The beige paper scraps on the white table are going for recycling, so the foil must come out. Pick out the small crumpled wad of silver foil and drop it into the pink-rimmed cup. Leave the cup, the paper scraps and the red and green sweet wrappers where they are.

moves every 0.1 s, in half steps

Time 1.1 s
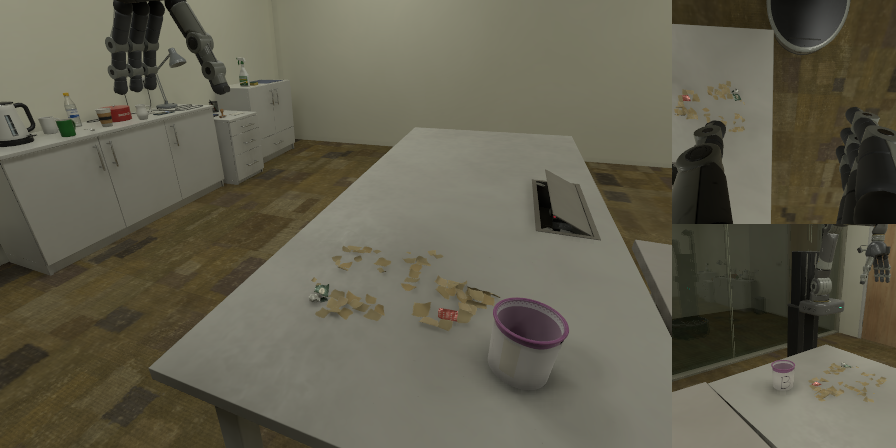C526 R433511411500600500409500541152t500408676i530590678m500590678r470590678e366438338

hold
Ri500503499r500503499
Ri500513494r500513494
Ri500520490r500520490
Ri500527483r500527483
Ri500521485r500521485
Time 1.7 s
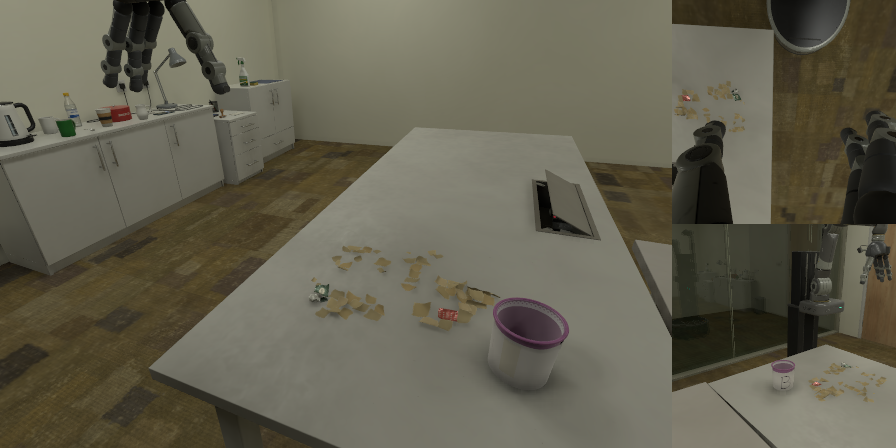C526 R433511411500600500409500541152t500407676i530615665m500590678r470615665e366438338

Ri500513490r500513490
Ri500507494r500507494
hold
Rt500501500m500499500
R506508497500502500500t500509500m500491500
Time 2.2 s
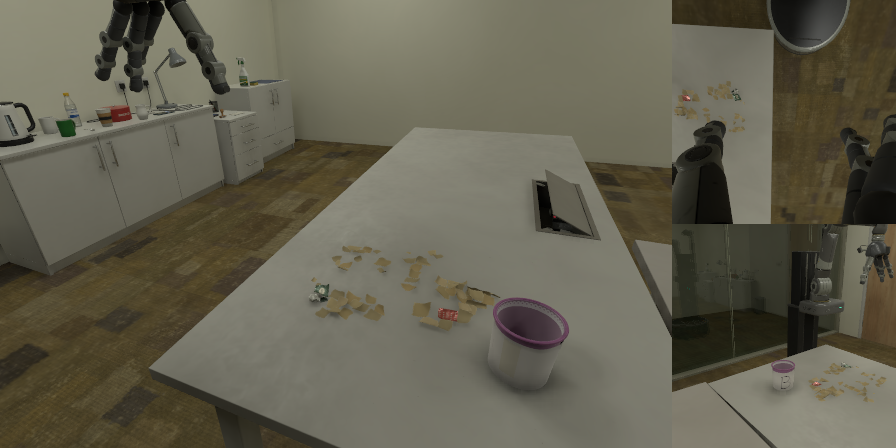C526 R433511411500600500409500542152t500408676i530625657m500589678r470625657e366438338

R515518495500506500500t500512500m500488500
R531536490500512502500t500511499m500489499
R544556486502518502500t500509499m500490499
R556570482502520502500t500507500m500489500
R559574479502520502500t500507500m500488500
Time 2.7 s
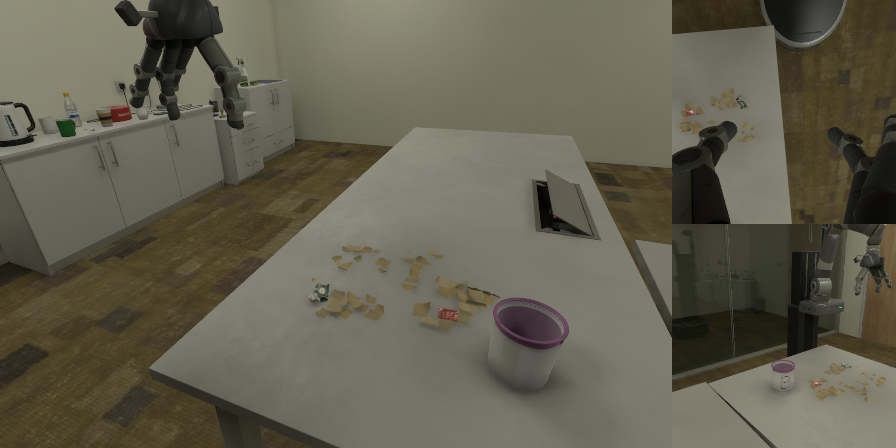C526 R444525408498600501416498555122t500424676i530625657m500569678r470625657e371440342

R561578479502520500500t500507500m500488500
R561580479502522500500t500507500m500488500
R559582479502522500500t500508500m500488500
R561584479502520500500t500508499m500488500
R559582479502520500500t500509500m500488497
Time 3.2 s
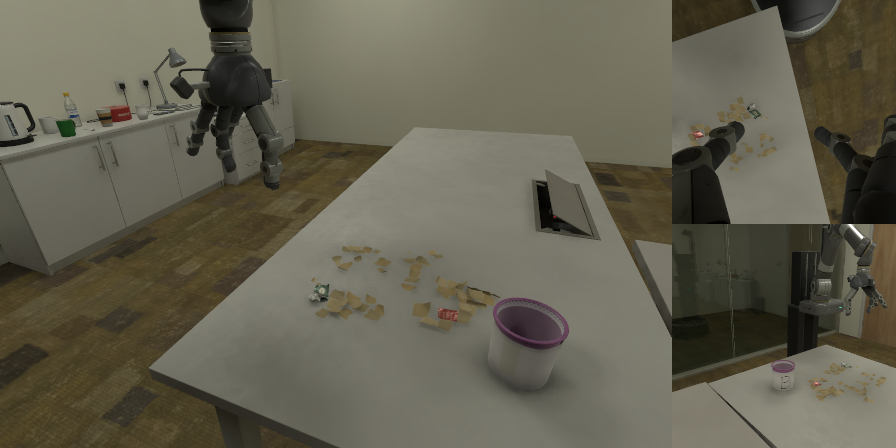C526 R461548402497600502429497570092t500435676i530625657m500551678r470625657e383446349

R557582480504520499500t500509500m500488491
R555584480504520499500t500510500m500487484
R555586480502520500500t500510500m500488486
R554588482502520500500t500510500m500489492
R550590485502520500500t500511494m500490497
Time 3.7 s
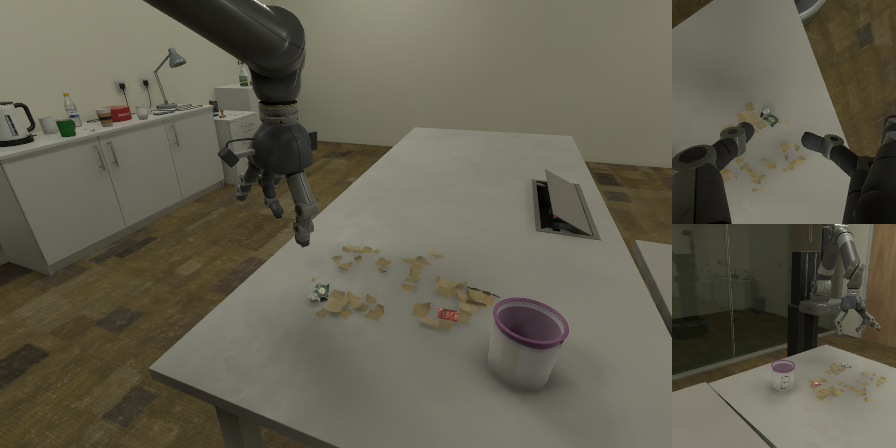C526 R476573397497600504444495583059t500448676i530625657m500530661r470625657e398456356

R546588484502520500500t500512489m500494499
R540588487502520500500t500511485m500494500
R531580490502516500500t500513487m500496500
R521572494502510500500t500510492
R513554496502506498500t500507496
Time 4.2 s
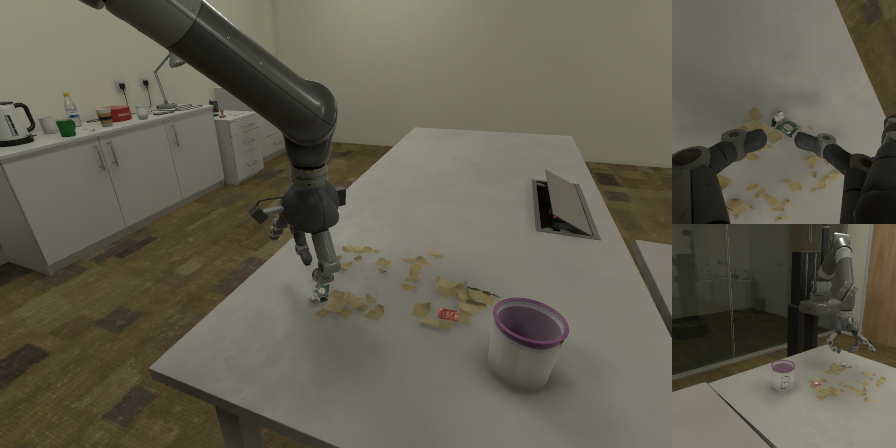C526 R485595394496600506457493590032t500468658i530625657m500523660r470625657e412468361

R506536499502502498500t500505500e510516510
R500518500t500505501
Rt500503500m500499499
R500500500t500504499i500497503m500495498r500497503
Rt500501499i500500501m500498499r500500501
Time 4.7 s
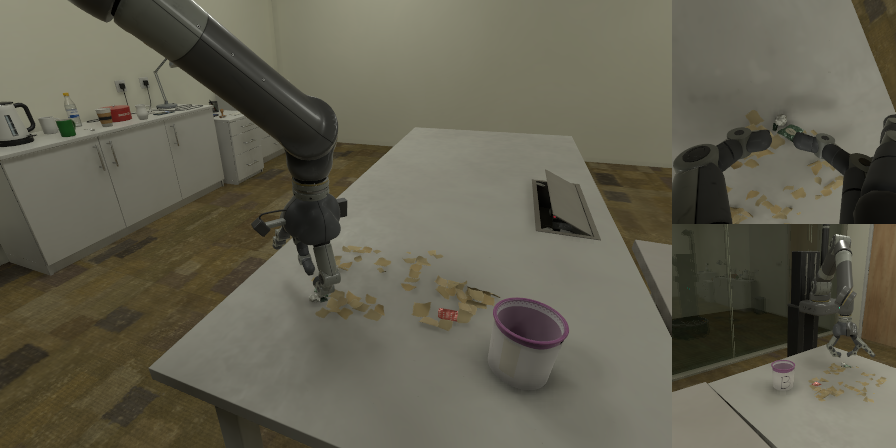C526 R486599394497600506458493590024t500473657i530624658m500520659r470624658e413471362

Rt500502500m500502500
R500506500m500503501
R498514498
R495524497i500501499r500501499
R498532498
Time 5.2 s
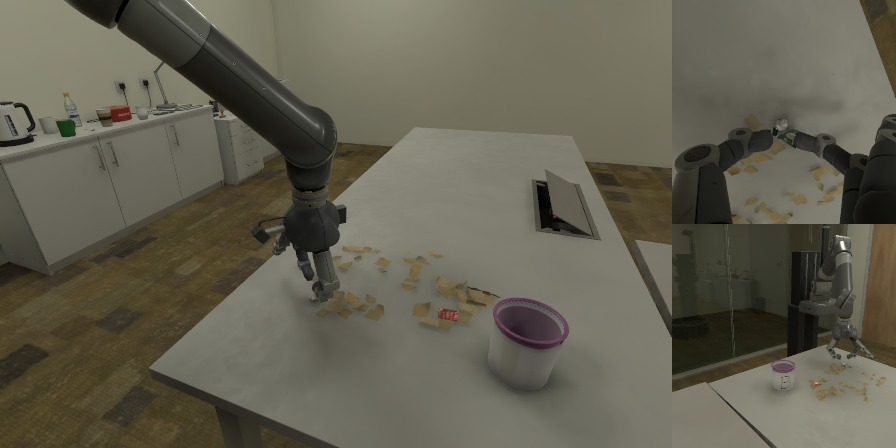C526 R485603393497600506457493590025t500474658i530624658m500523660r470624658e414472362

R500534498
R500530498
R500522500
R500514500
R500508500
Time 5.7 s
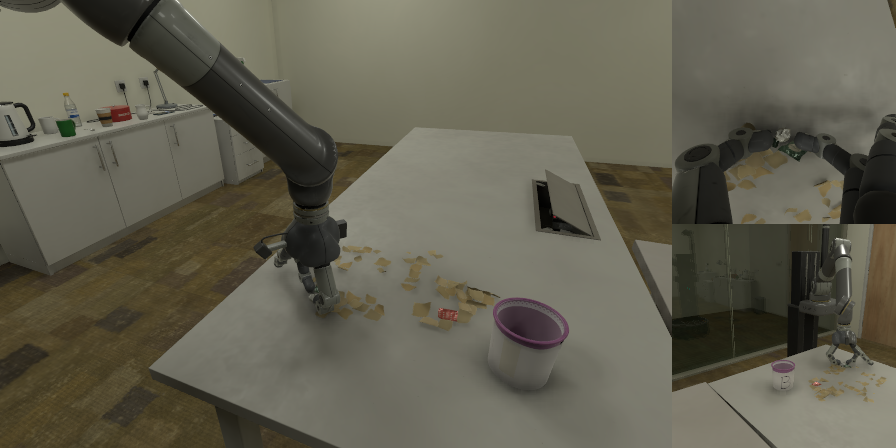C526 R485609393497600506457493590025t500475658i530623658m500523660r470623658e417475363

hold
hold
Rt500505500m500495500
hold
Rm500495500
Rt500503500m500495500
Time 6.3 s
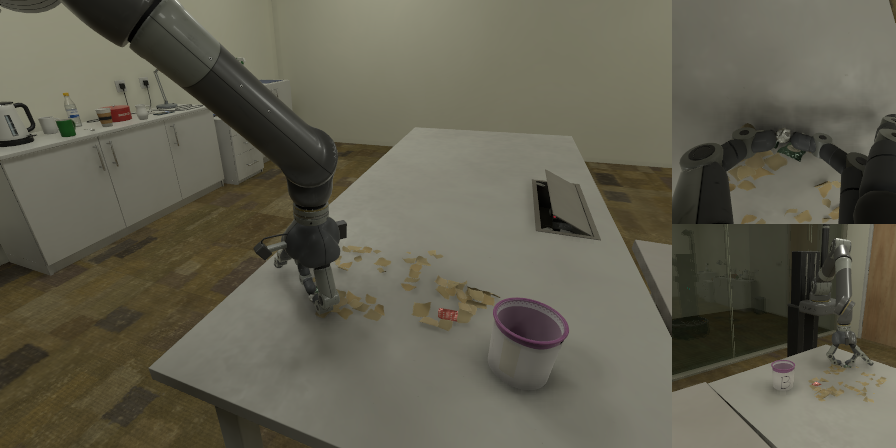C526 R485609393497600506457493590016t500479658i530623658m500518660r470623658e417475363

Rt500503500m500495500
Rt500503500m500495500
Rt500500499m500499499
Rt500501499i500498501m500497498r500498501
Ri500495504r500495504
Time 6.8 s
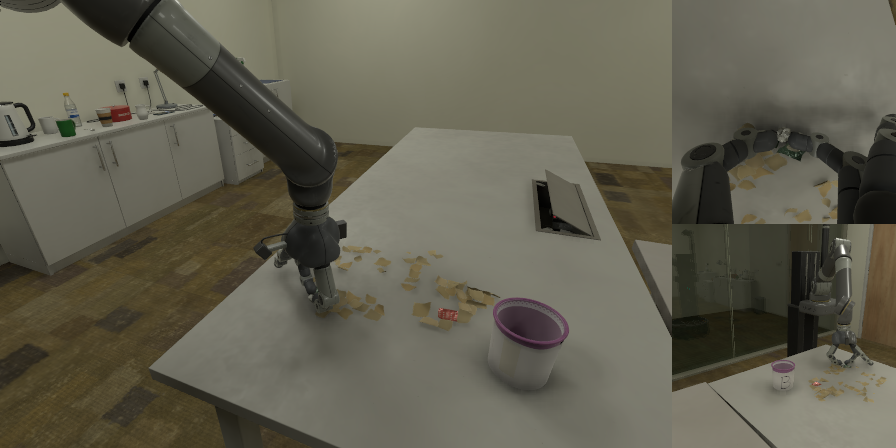C526 R485609393497600506457493590012t500480658i530622659m500515660r470622659e417475363

R498498500t500503499i500495504m500496498r500495504
R500494500i500497502r500497502
R502488500
R506478497i500501499r500501499
R515464491t500502499m500496499
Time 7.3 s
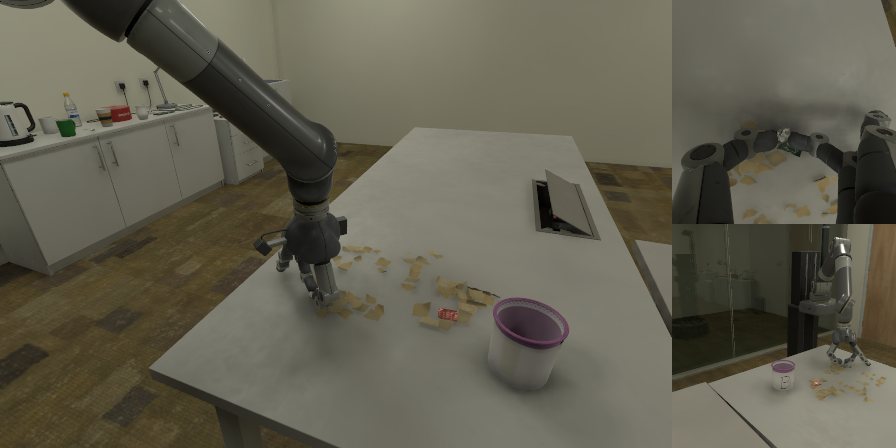C526 R486606393497600506457493590012t500480658i530610669m500515660r470610669e416474363

R525454483i500505496m500497499r500505496
R537454477i500506496r500506496
R540460474
R535472479
R526484485
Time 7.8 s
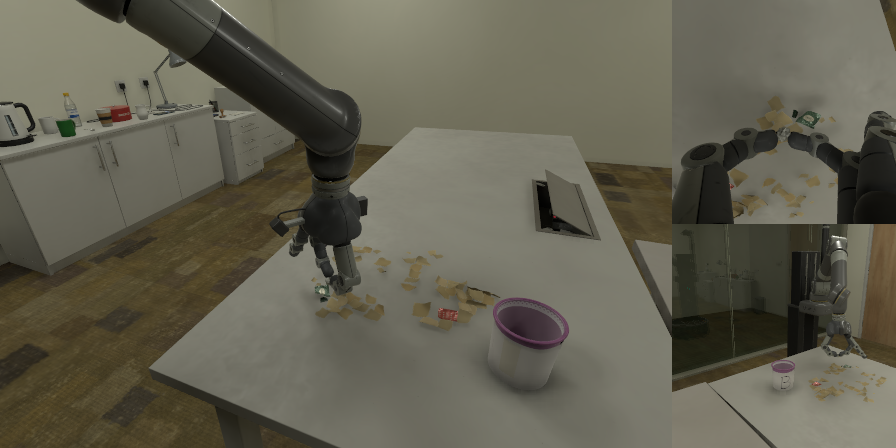C526 R494596388497600506457493590011t500480658i530613667m500515660r470613667e418473358

R511494494
hold
hold
hold
R511490494501500496500
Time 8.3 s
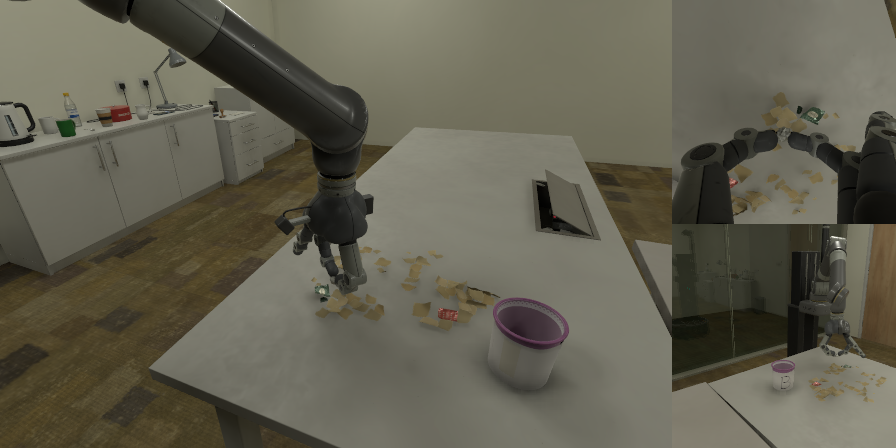C526 R496594387497600506457493590011t500480658i530614666m500515660r470614666e418473358

R524480486501500494500
R544474472501500492500
R562474462502500487500
R571476457501500486500
R577476454501500486500e519514482
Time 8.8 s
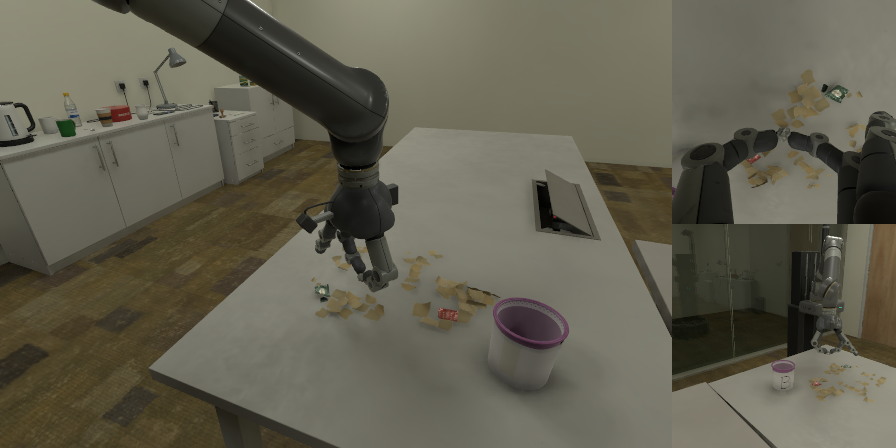C526 R510588379507599507457496590011t500480658i530614666m500515660r470614666e421473353

R579480453501500486500
R579482453501500486500
R581486451503500485500
R581488451503500485500
R581490451501500486500i500502498m500496498r500502498
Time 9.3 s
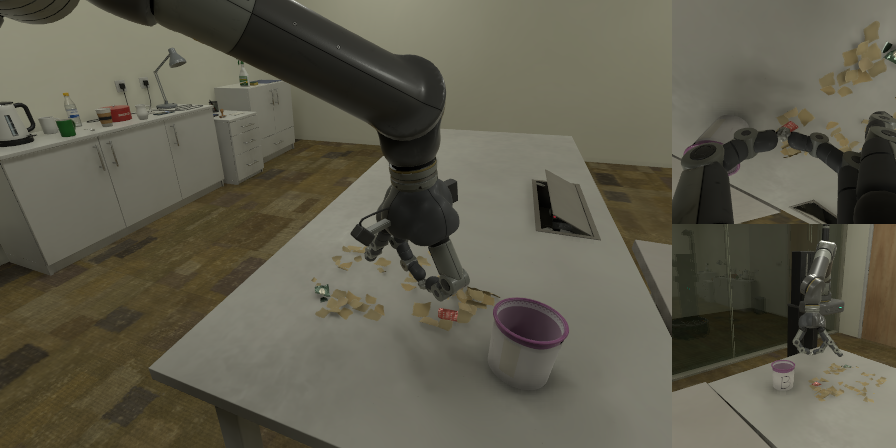C526 R533583366519598510457500590011t500480658i530614666m500515660r470614666e428480346

R581492453501500484500t500503499m500495498
R579496453501500484500i500501499r500501499
R577498454503500483500
R571500457503500485500i500503498r500503498
R560502463502500487500
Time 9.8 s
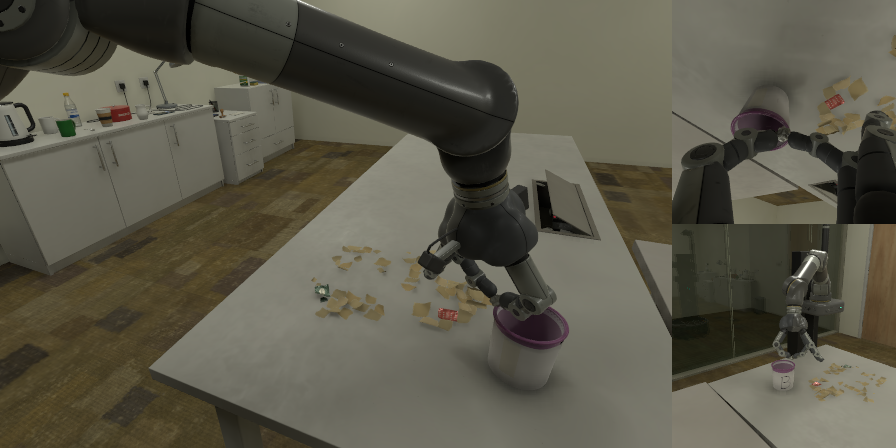C526 R553582354531594511457504590011t500480658i530611668m500515661r470611668e437492338

R544502476500500490500
R528500485501500492500
R513500494501500494500
hold
hold
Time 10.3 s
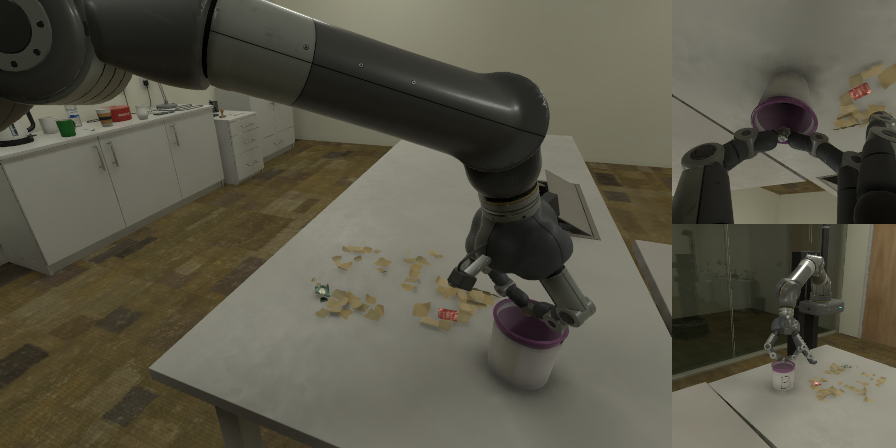C526 R562582349537592512457506590011t500480658i530614666m500515661r470614666e440497335

hold
Rt500502499m500496498
Rt500501500m500499500
Rt500499500m500501500
Rt500498500m500502500
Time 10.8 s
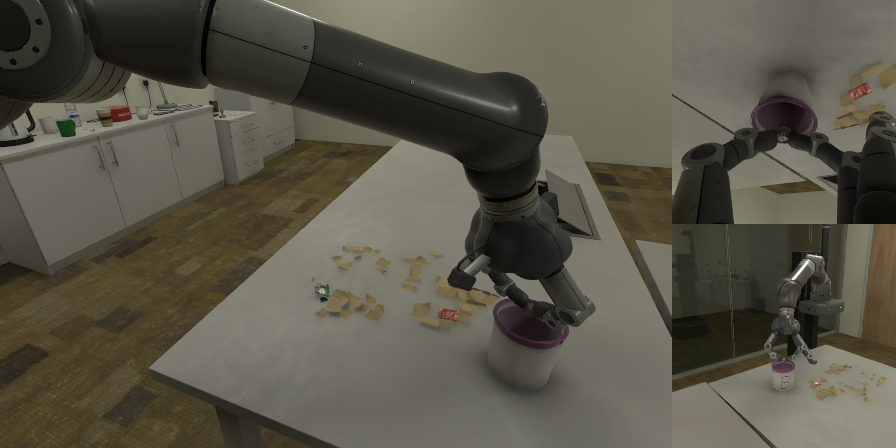C526 R562582349538592512457506590012t500480658i530614666m500515661r470614666e440496335

Rt500496500m500504500
Rt500496500i500504497m500506500r500504497
Ri500507494r500507494
hold
Ri500505496r500505496
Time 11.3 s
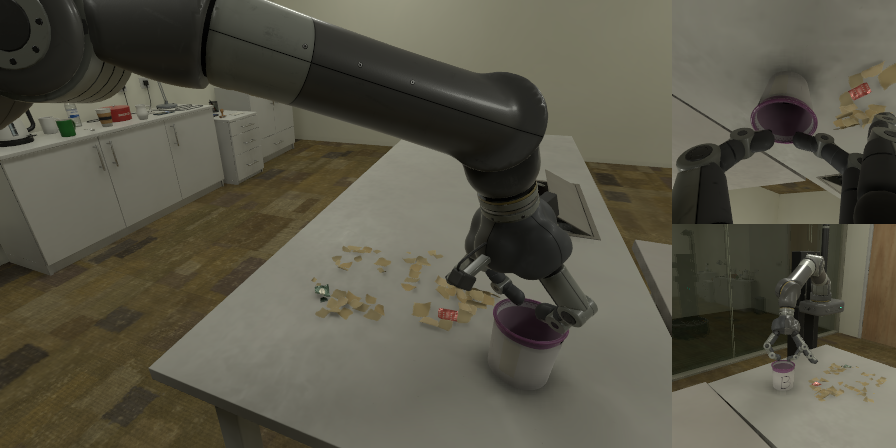C526 R562582349538592512457506590022t500476658i530617663m500521661r470617663e440496335

Ri500505496r500505496
R498496500t500497500i500505496m500503500r500505496
R491482497t500489501i500505496m500511499r500505496
R483464495t500489501m500512499
R470440491
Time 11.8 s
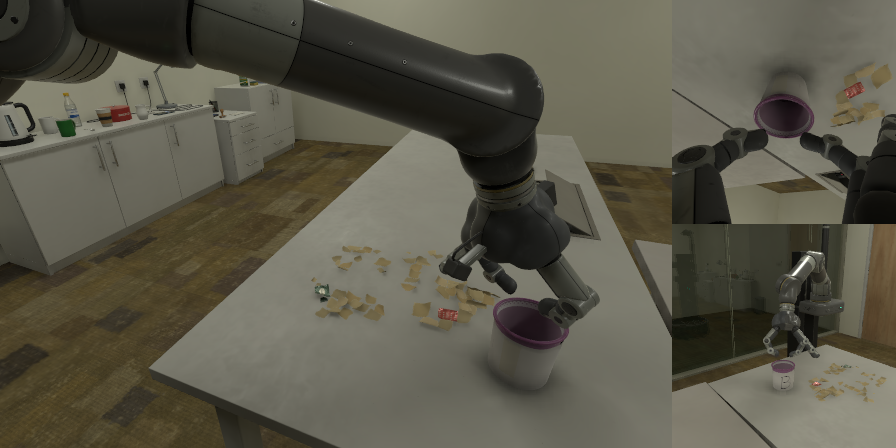C526 R559577348538592512457506590041t500467659i530624658m500531660r470624658e438492335

R455422488m500504500e458422504
R447416487t500498499
R445426488
R457446489
R472466493
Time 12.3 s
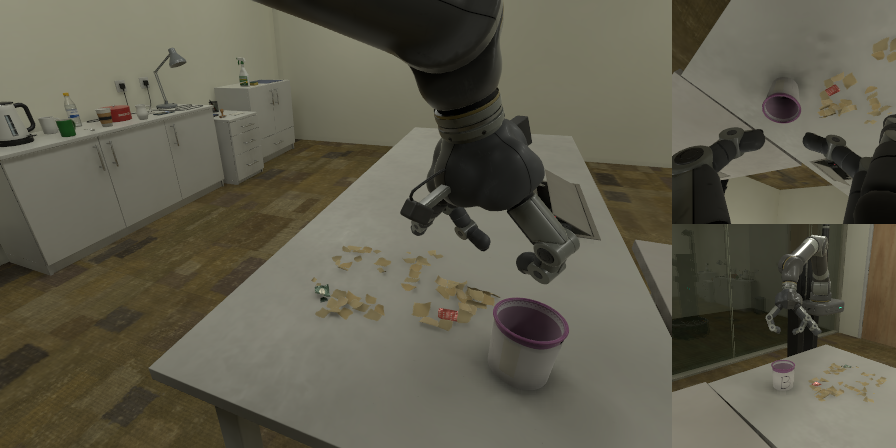C526 R547558345538592512457506590046t500465658i530625657m500533660r470625657e425471334

R486486499
R496496499
hold
hold
hold
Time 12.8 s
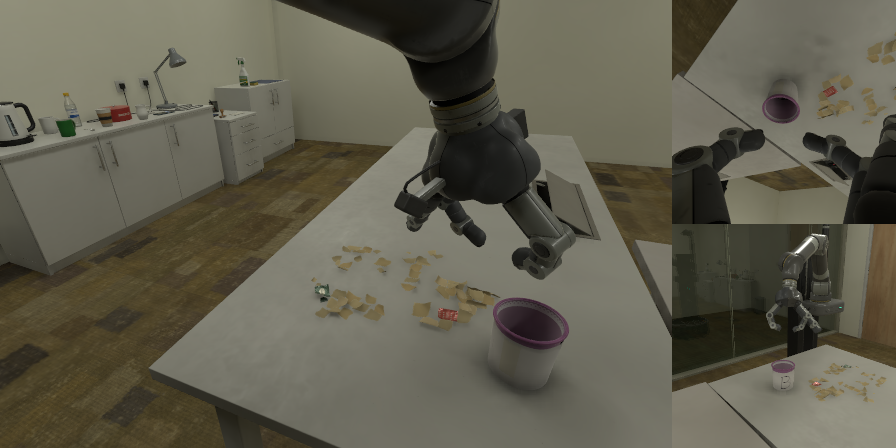C526 R546557344538592512457506590046t500465658i530625657m500533660r470625657e424470334

hold
hold
hold
hold
hold
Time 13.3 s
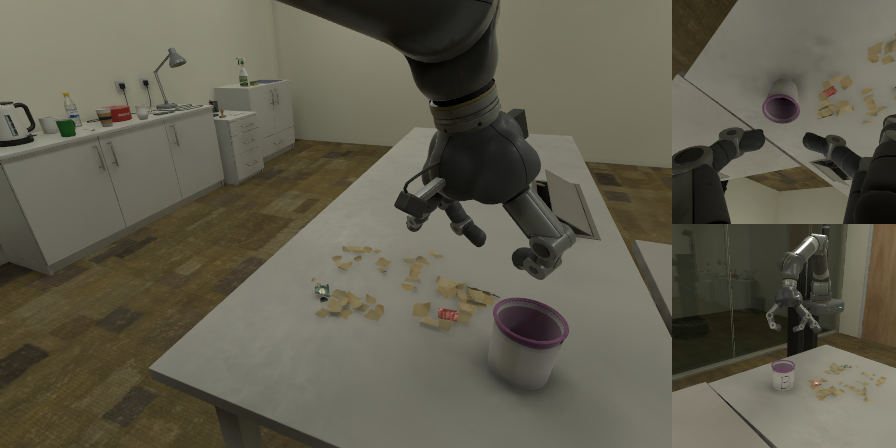C526 R546557344538592512457506590046t500465658i530625657m500533660r470625657e424470334

done
